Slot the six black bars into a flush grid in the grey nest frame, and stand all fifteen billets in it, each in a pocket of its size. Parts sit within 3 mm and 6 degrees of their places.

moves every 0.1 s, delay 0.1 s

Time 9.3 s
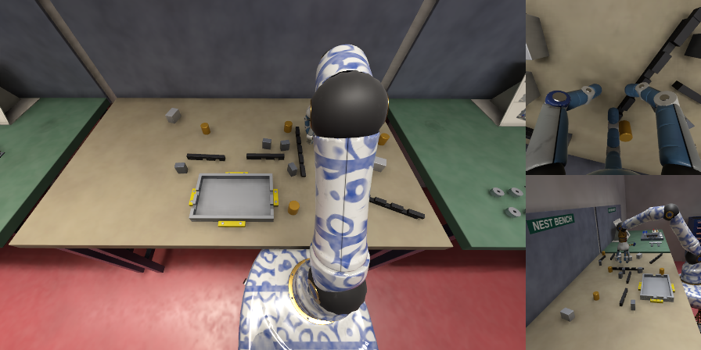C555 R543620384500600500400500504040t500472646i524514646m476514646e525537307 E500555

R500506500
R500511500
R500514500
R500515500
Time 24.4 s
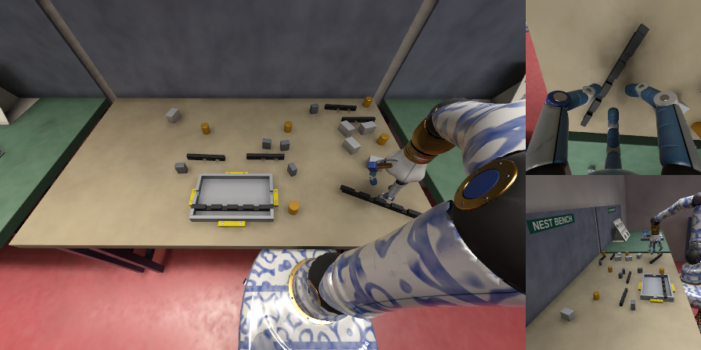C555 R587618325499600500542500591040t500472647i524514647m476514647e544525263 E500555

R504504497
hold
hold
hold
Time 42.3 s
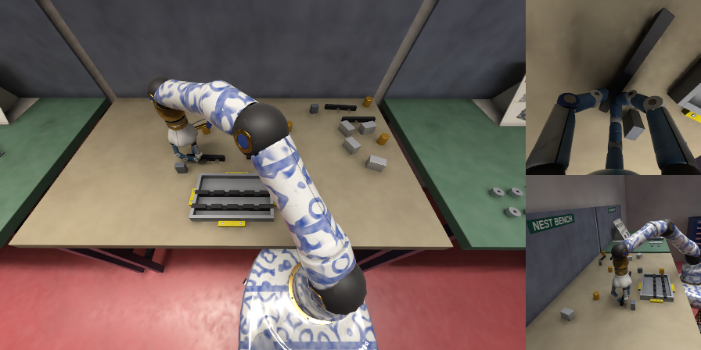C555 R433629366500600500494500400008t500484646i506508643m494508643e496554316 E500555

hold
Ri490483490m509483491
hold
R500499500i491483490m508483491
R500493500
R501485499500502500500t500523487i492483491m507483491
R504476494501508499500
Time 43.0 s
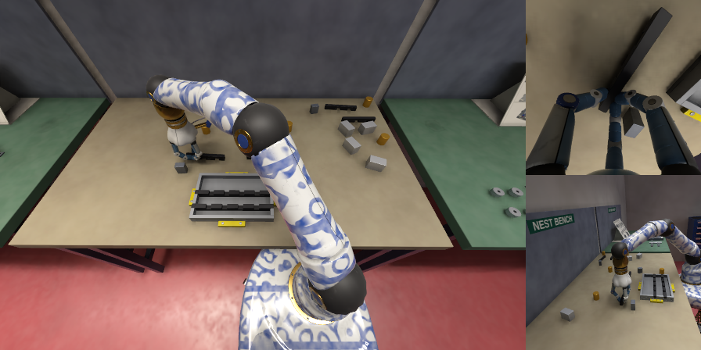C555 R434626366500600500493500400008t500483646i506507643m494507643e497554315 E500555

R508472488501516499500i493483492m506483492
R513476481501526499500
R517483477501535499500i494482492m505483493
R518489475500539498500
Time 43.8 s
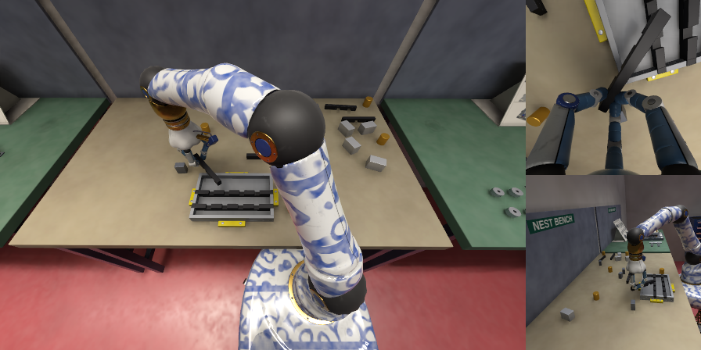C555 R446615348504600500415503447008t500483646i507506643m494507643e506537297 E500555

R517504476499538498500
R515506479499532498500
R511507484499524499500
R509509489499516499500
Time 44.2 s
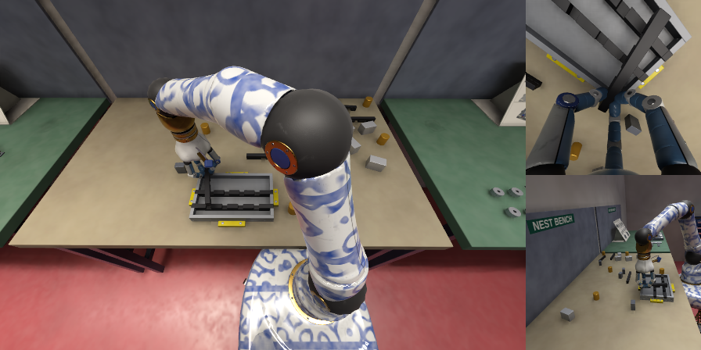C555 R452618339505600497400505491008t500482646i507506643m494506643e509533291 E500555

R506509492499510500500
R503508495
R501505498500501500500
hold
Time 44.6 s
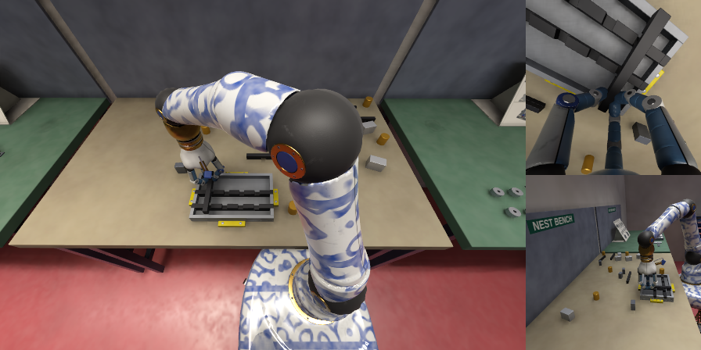C555 R454621337505600496400505501008t500482646i507506643m494506643e510533290 E500555

Rt500525485
hold
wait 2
R502500502499501500500e497500499
R503501503499502500500
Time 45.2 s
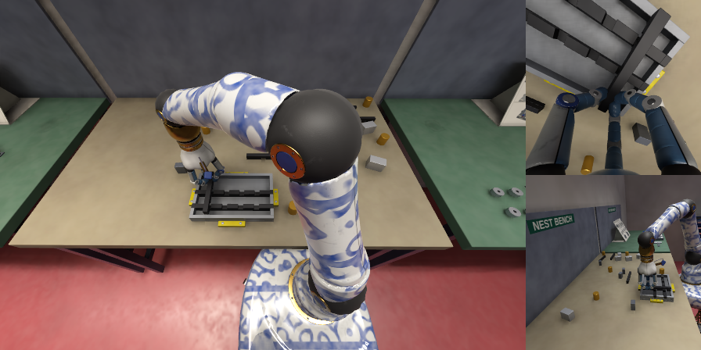C555 R454621337505600496400505501008t500482646i507506643m494506643e510533289 E500555

R501503502i497483493m502483494
R500504501
R500503500
R500502499t500526484
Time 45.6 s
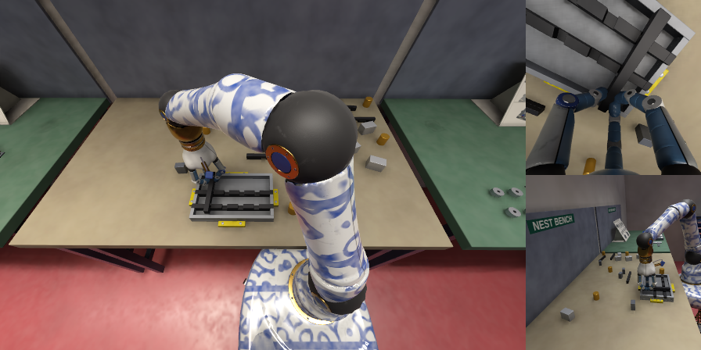C555 R454623338505600495400505502008t500482646i507506643m494506643e509533290 E500555

R500501498
R500501497
R500502498
R500502499
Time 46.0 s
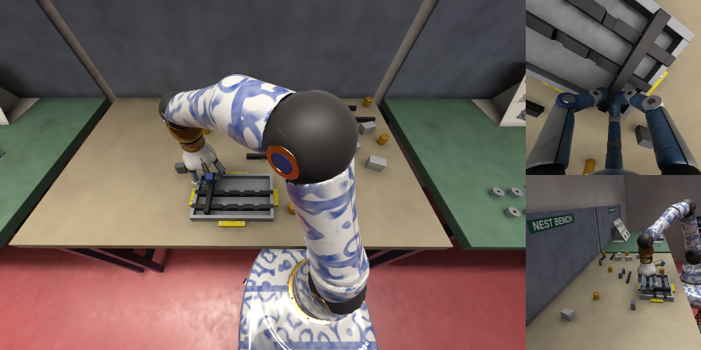C555 R454623337505600495400505502008t500482646i507506643m493506643e509533290 E500555

R500504500
R500505501
R500505502
R501504501
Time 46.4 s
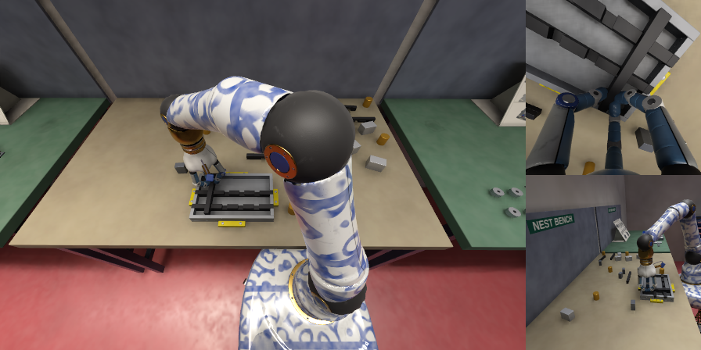C555 R454625338505600495400505502008t500482646i507506643m494506643e508533290 E500555

R501503501
R500503500
hold
hold
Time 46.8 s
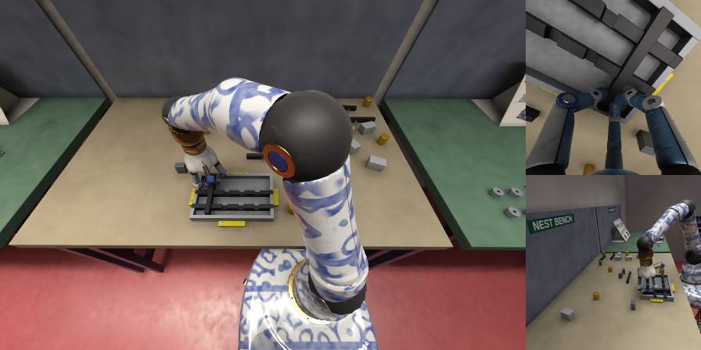C555 R454626338505600495400505502008t500482646i507506643m493506644e508534291 E500555

hold
R501498499503500501500
R501497499505500503500
R500497499505500502500
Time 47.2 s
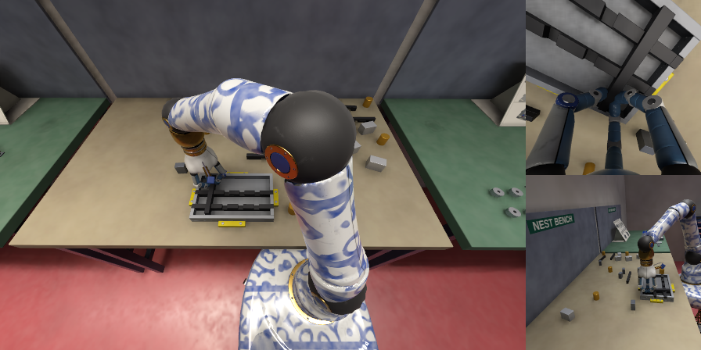C555 R454626338503600499400503502008t500482646i507506643m493506644e510532289 E500555

hold
R498500500
hold
R499500500501500500500
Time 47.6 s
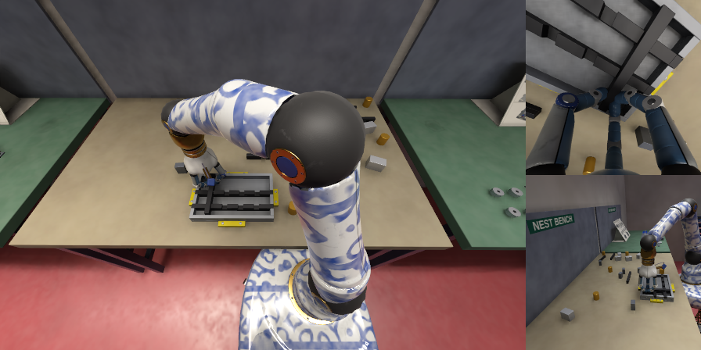C555 R454626337502600501400502502008t500482646i507506643m493506644e510532288 E500555

hold
R500501500499500501500
R501502500497499501500
R501502500
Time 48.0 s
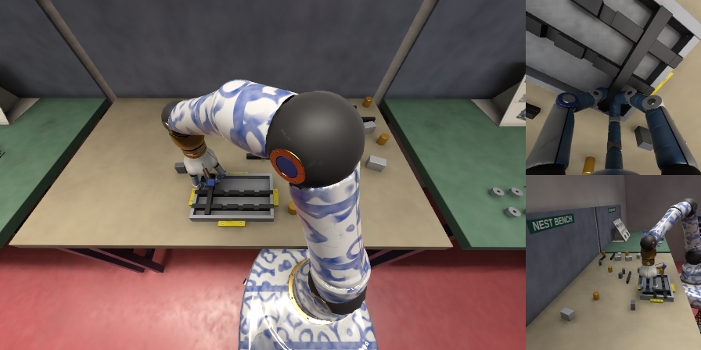C555 R454626337502600500400502502008t500482646i507506643m493506644e510532288 E500555

hold
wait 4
R501499500
hold
hold
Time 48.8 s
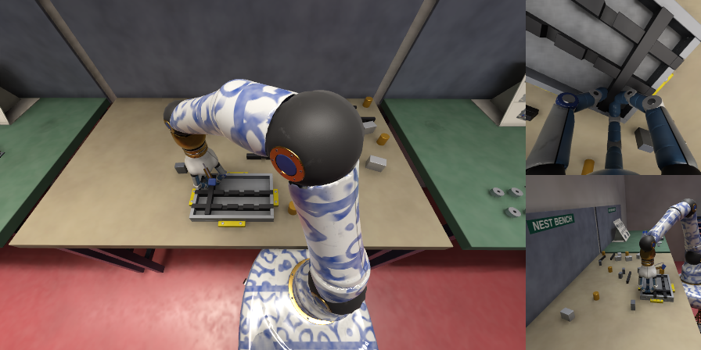C555 R454626337502600499400502501008t500482646i507506643m493506644e510532289 E500555

hold
R500501500t500522488i483488486m517488486
R499503500t500517492i487491490m513491490
R499503500t500506498i496497497m504496497
R500502500t500499500i501499501m498499501
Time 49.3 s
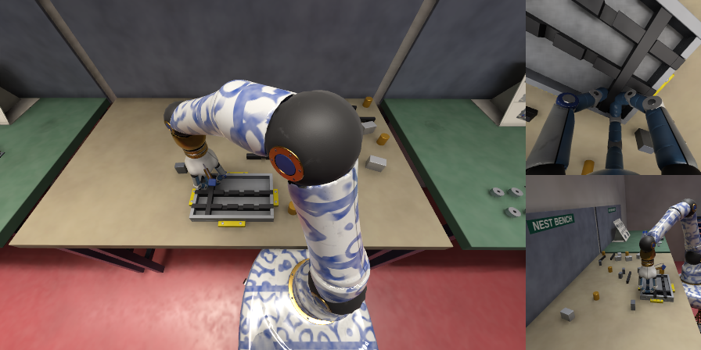C555 R454627337502600499400502501008t500482646i506507643m494507643e510532289 E500555

Rt500498500i502500501m498500501
Rt500498499i503500500m497500500
Rt500498499i503501500m497501500
Rt500496500i508503501m492503501
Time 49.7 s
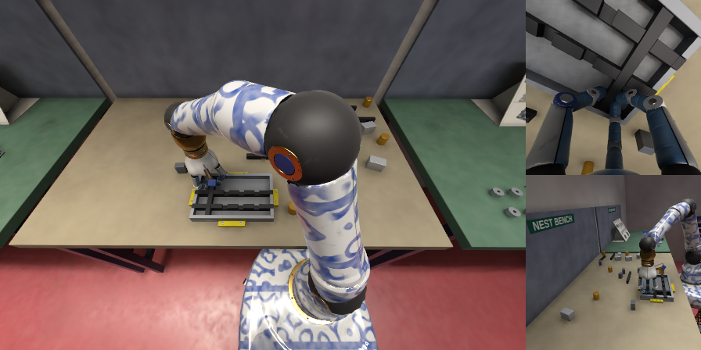C555 R454627337502600499400502501014t500479646i509508644m492508644e510533289 E500555

Rt500495500i510504502m490504502
Rt500497500i509503502m490503502
Rt500501500i507502502m489503503
Rt500502500i507502502m488503503
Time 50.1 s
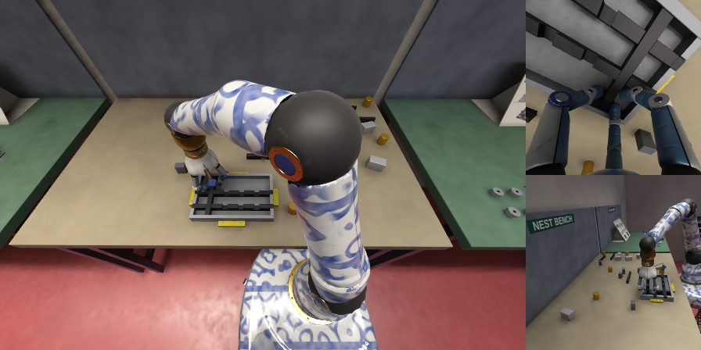C555 R454627337501600499400501501023t500475646i515510645m487510644e510532289 E500555

Ri508502503m487503504
Ri509502503m486504504
R500501501t500497500i512504503m482505504
R500495501t500495500i516505503m479507504
R501487502500502499500i517506503m477507504
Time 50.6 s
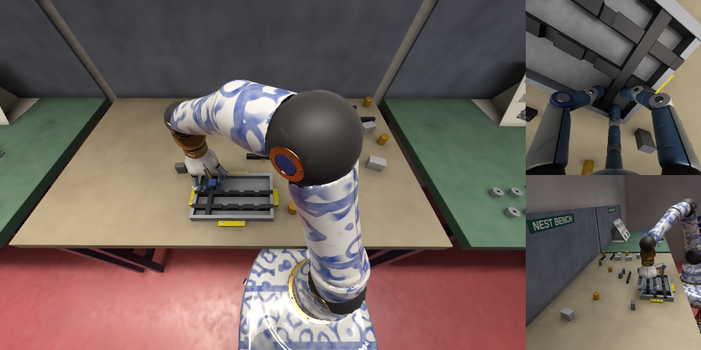C555 R454626337501600499400501501031t500474646i519512646m482512645e510532289 E500555

R507479508500509499500i515505502m479507504
R514474514500517500500i509503501m483505503
R522478521500528500500i497499499m502500500
R527485526500536500500i493498499m511497498
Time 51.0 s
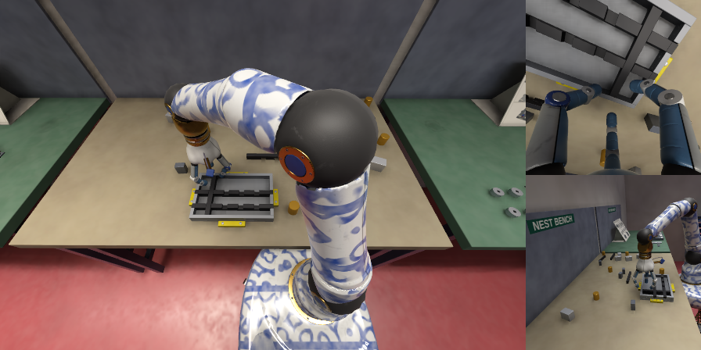C555 R460617343501600499403502526055t500472646i532516648m463518649e513531287 E500555

R530491529501539500500i493498499m513496498
R531495529501540500500i495498499
R530498529501541500500
R530500529501541499500
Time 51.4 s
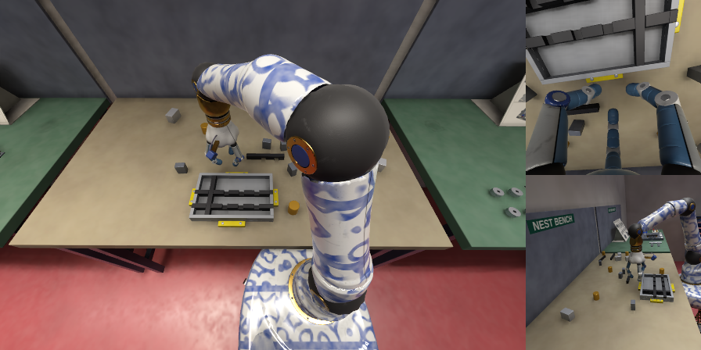C555 R472614355500600499434501575041t500472646i525514646m475514647e515531290 E500555

R530502528501539499500
R529504527501538500500
R525506523501532500500
R519506517501525500500
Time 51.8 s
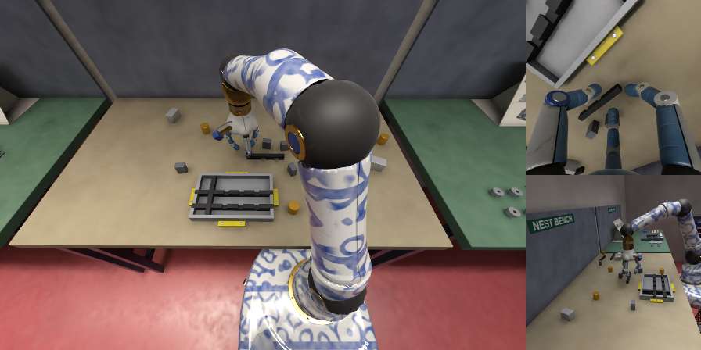C555 R484616366500600499482501598041t500472646i524514646m475514647e515533294 E500555

R514508512501517499500
R510509509501510499500
R506508505500505500500
R502505502
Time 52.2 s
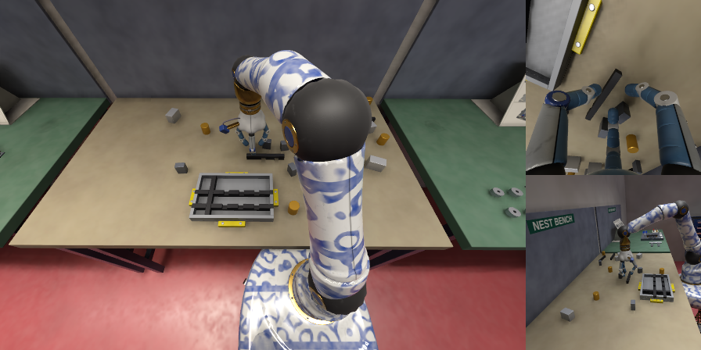C555 R489619370501600499500501600041t500472646i524514646m475514647e515534297 E500555

hold
hold
hold
R499503499501500500500
R498506499
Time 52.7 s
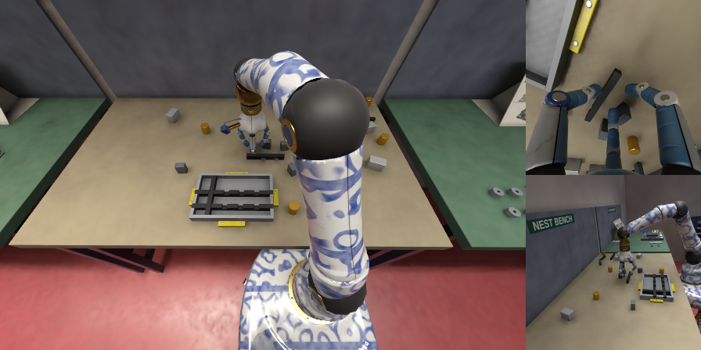C555 R489620371501600499500501600041t500472646i524514646m475514647e515534297 E500555

R498510499
R499514499500501500500
R500516500
R500514500t500502500i498499500m503499500
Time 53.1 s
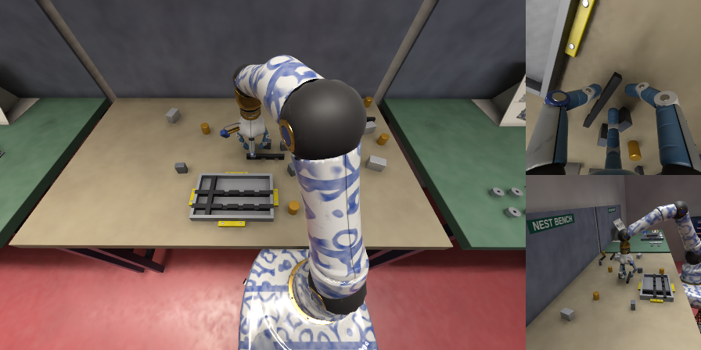C555 R488625370501600500501500600041t500472646i524514646m475514647e514535298 E500555

R500511500t500508500i493496500m508496500
R500508499t500511500i490495500m511494500
R501504500t500511500i490494500m511494500
Rt500502499i497498499m504497498
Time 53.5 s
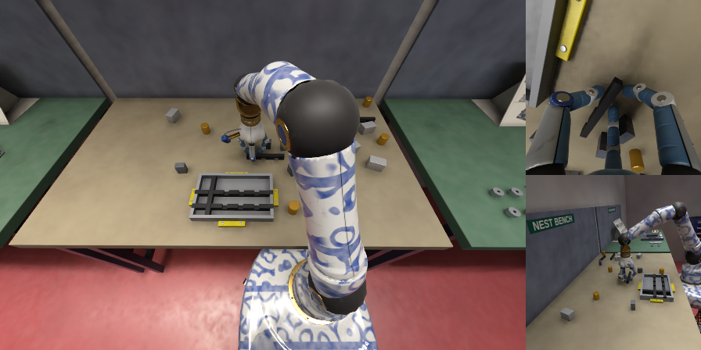C555 R488629370501600500501500600024t500480646i518510647m483510647e513536299 E500555

R500500500t500508496i489493494m511493493
Rt500516491i481488487m519488487
Rt500521489i477486485m522486485
Rt500521489i485488489m515488489
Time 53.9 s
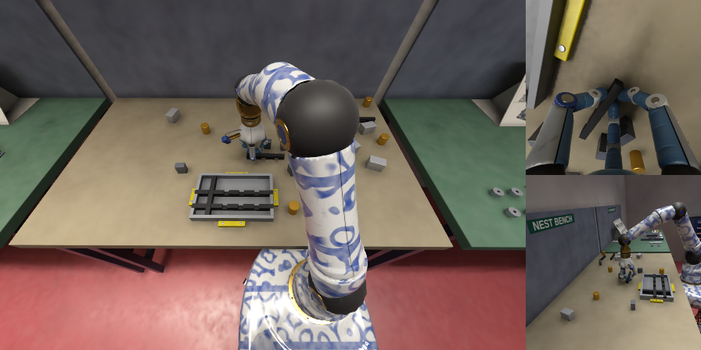C555 R488629370501600500501500600009t500482646i507507642m494507642e513536299 E500555

Rt500522488i489488491m511487491
Rt500520489i485488488m515488488
Rm515487488
Rt500520490
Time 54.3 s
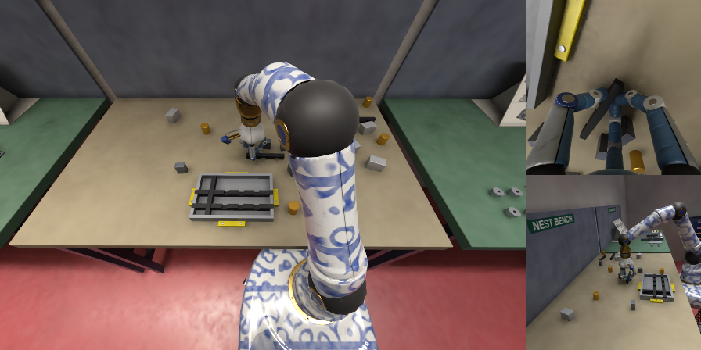C555 R488629370501600500501500600008t500483645i506507642m494507642e513536299 E500555

Ri486488489
hold
R500498500
R500492500
R500484499500501500500
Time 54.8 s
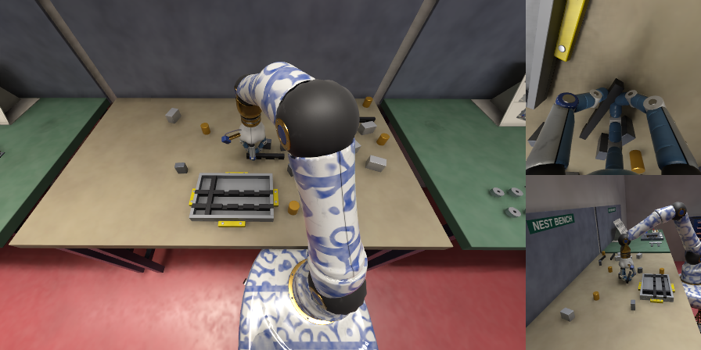C555 R488629370501600500501500600008t500483646i506508642m495508642e514535299 E500555

R498473495500506500500
R494466489500514500500
R489471481499525500500
R486482475498535499500
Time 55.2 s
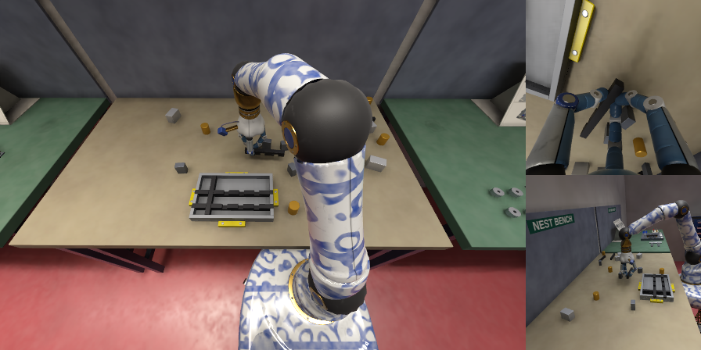C555 R486617367500600500516500599008t500483646i506508642m495508642e515532293 E500555

R484491471497541499500
R484495470498542500500
R484497470498542500500
R484500470497542501500
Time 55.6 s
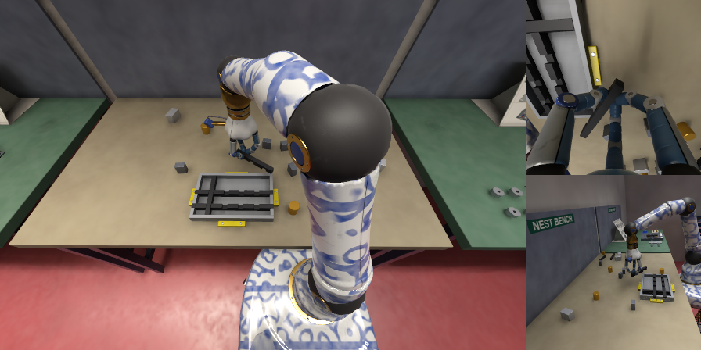C555 R480614356500600497562502578008t500483646i506508642m495508642e516530287 E500555

R484503471497542501500
R485506472498540501500
R487508476499534501500
R490509480499527501500
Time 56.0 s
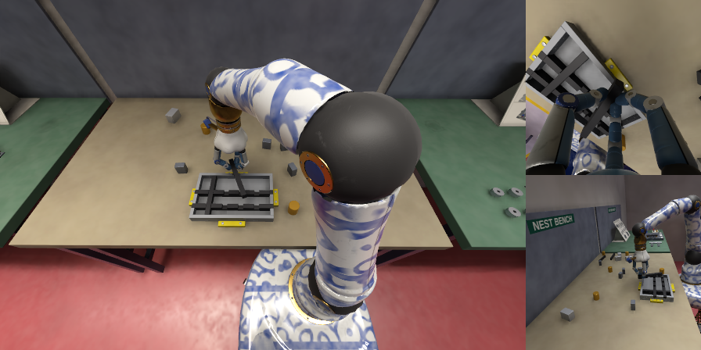C555 R473615344496600495595505529008t500483646i506508642m495508642e518528281 E500555

R493511486499518501500
R495512491499510501500
R497509495500505500500
R499505498
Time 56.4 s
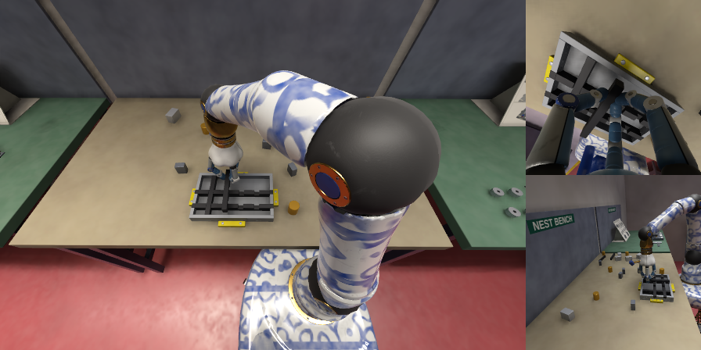C555 R470620337494600495600506499008t500483646i506508642m495508642e518528279 E500555

R500502499500500500500
hold
R500500500
hold
hold
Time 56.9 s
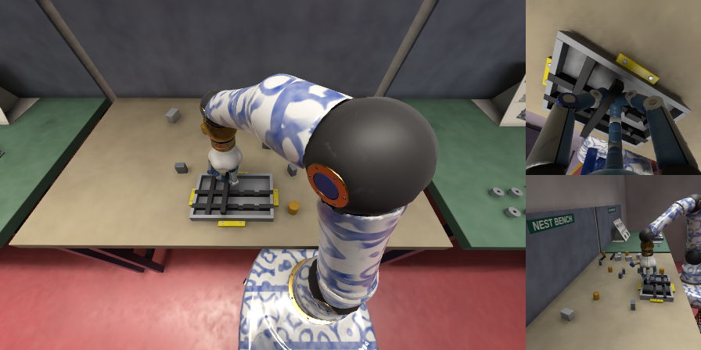C555 R470621337494600496600506499008t500483646i506508642m495508642e518528279 E500555

R499500503500500501500
R498501505
R498501504500499501500
R499501501
R500502500
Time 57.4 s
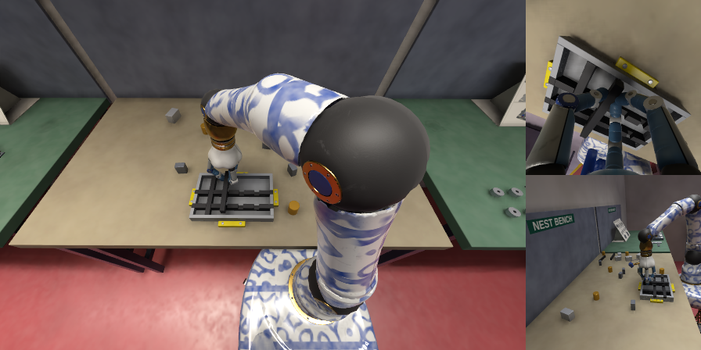C555 R469622338493600496600507500008t500483646i506508642m495508642e518528280 E500555

R501503500
R501503500
R500501499
R500501498
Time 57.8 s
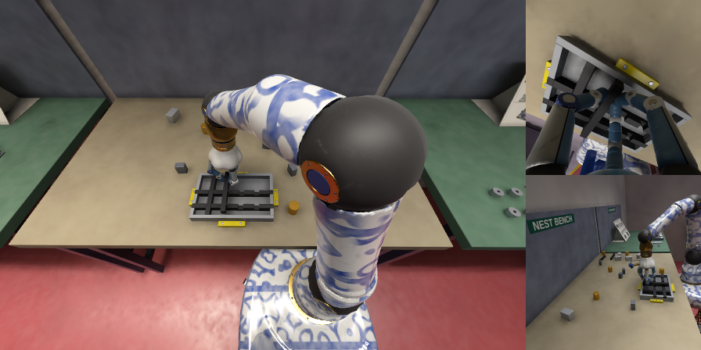C555 R469623338492600496600508500008t500483646i506508642m495508642e517528280 E500555

R500501498
hold
R500501500
R500503501
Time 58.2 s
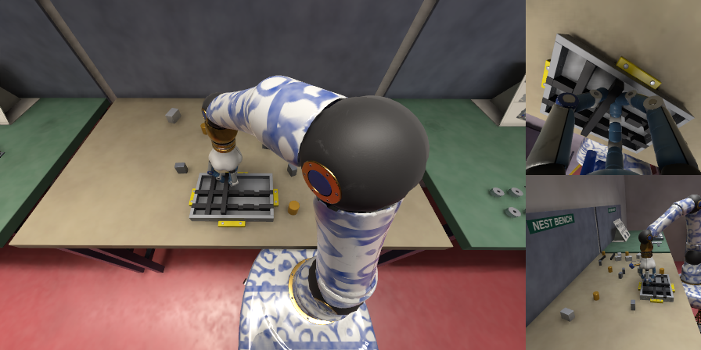C555 R469623338492600496600508500008t500483646i506508642m495508642e517528280 E500555

R500505502e494502500
R500506501
R500505501
R501503501
